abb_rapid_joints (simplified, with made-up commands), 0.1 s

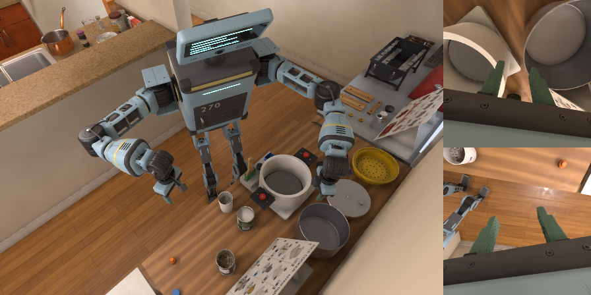R joints 110 62 -86 111 94 -96 3, 441 -323 310, 0 0 -100, 71 -70 -1, 62. L joints 110 26 -105 59 103 -81 100, 610 233 218, -6 -4 -100, 94 -35 -4, 40. Torso joints 475. Base. Camera 982 -256 1209, -60 16 -79, 34 94 -7
T_ROB_R: MoveAbsJ [110.4,62.4,-86.3,110.9,94.0,-95.6,3.5], v10, fine, tool0;
T_ROB_R: g_MoveTo 61.8;
T_ROB_L: MoveAbsJ [109.6,26.4,-105.3,58.9,103.2,-80.5,100.2], v10, fine, tool0;
T_ROB_L: g_MoveTo 40.3;
Set_torso [474.5];
Set_base [0.0,0.0,0.0];

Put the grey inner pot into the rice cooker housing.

T_ROB_L: MoveAbsJ [109.9,26.4,-106.0,58.6,100.5,-78.5,102.9], v150, fine, tool0;
Set_base [0.0,0.2,0.0];
